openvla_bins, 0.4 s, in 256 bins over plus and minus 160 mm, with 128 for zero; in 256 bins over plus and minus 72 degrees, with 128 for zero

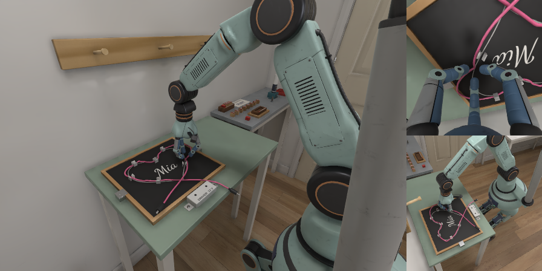R -70 69 763, -2 86 51, -100 -6 7, 23, tips 0 -20 146, 17 10 146, -16 10 147. Base. Camera 1271, 3 -87 -50

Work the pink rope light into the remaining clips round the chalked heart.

128 138 135 127 128 128 38 128 129 128 127 127 128 128 128 128 128 128 128
